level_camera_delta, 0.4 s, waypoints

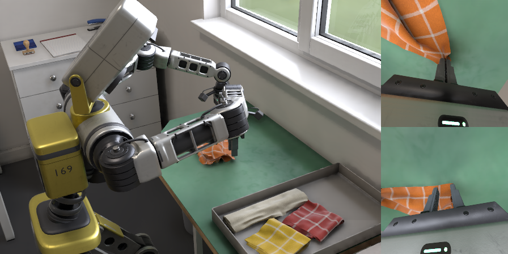R 102 841 1278, 0 100 0, 19 0 -98, 28. L 86 855 1473, 2 100 -8, -23 8 97, 2. Base. Camera 875, -3 50 86, 100 5 0

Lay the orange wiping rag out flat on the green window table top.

R501521500500509499500 L500500500500500500498
